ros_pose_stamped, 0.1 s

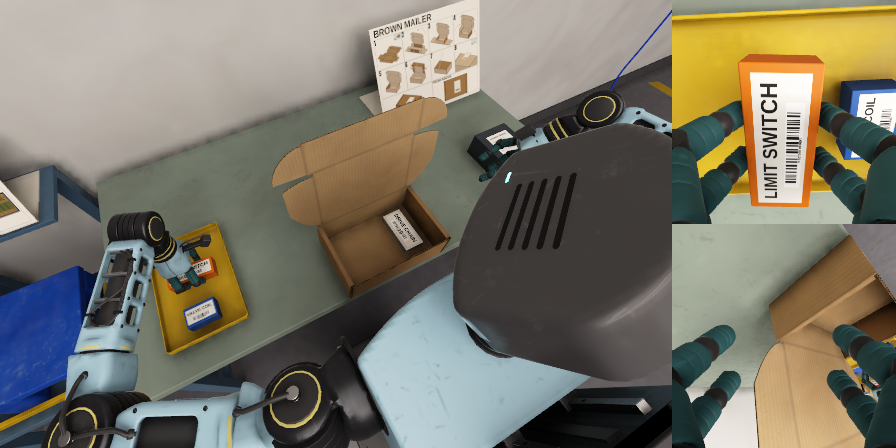R 325 -340 991, 29 54 -79, -70 69 21, 64, tips 19 -40 131, 19 40 131, -19 40 131, -19 -41 131. L 469 396 878, 0 0 -100, -100 6 0, 38, tips 18 25 130, 19 -29 131, -19 -29 131, -19 25 130. Base. Camera 67 186 1561, 46 -21 -87, -46 -89 -3
right_pose: {position: {x: 0.3250, y: -0.3402, z: 0.9906}, orientation: {x: -0.334, y: 0.885, z: 0.213, w: 0.245}}
right_gripper: {position: 0.0644}
right_thumb: {thumb_x: 0.0187, thumb_y: -0.0402, thumb_z: 0.1313}
right_index: {index_x: 0.0186, index_y: 0.0404, index_z: 0.1309}
right_middle: {middle_x: -0.0186, middle_y: 0.0402, middle_z: 0.1310}
right_ring: {ring_x: -0.0186, ring_y: -0.0407, ring_z: 0.1309}
left_pose: {position: {x: 0.4695, y: 0.3965, z: 0.8780}, orientation: {x: -0.685, y: 0.728, z: -0.002, w: 0.000}}
left_gripper: {position: 0.0383}
left_thumb: {thumb_x: 0.0185, thumb_y: 0.0254, thumb_z: 0.1303}
left_index: {index_x: 0.0186, index_y: -0.0291, index_z: 0.1309}
left_middle: {middle_x: -0.0186, middle_y: -0.0295, middle_z: 0.1307}
left_ring: {ring_x: -0.0186, ring_y: 0.0252, ring_z: 0.1305}
base: {forward: 0.0000, left: 0.0000, turn_left: 0.000}

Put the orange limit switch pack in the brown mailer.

right_pose: {position: {x: 0.3247, y: -0.3408, z: 0.9906}, orientation: {x: -0.334, y: 0.885, z: 0.213, w: 0.246}}
right_gripper: {position: 0.0642}
right_thumb: {thumb_x: 0.0191, thumb_y: -0.0398, thumb_z: 0.1313}
right_index: {index_x: 0.0186, index_y: 0.0406, index_z: 0.1309}
right_middle: {middle_x: -0.0186, middle_y: 0.0404, middle_z: 0.1310}
right_ring: {ring_x: -0.0186, ring_y: -0.0410, ring_z: 0.1306}
left_pose: {position: {x: 0.4342, y: 0.3377, z: 0.9079}, orientation: {x: -0.576, y: 0.818, z: -0.001, w: 0.000}}
left_gripper: {position: 0.0234}
left_thumb: {thumb_x: 0.0185, thumb_y: 0.0030, thumb_z: 0.1216}
left_index: {index_x: 0.0186, index_y: 0.0080, index_z: 0.1147}
left_middle: {middle_x: -0.0186, middle_y: 0.0063, middle_z: 0.1165}
left_ring: {ring_x: -0.0186, ring_y: -0.0080, ring_z: 0.1150}
base: {forward: -0.0001, left: -0.0001, turn_left: 0.000}
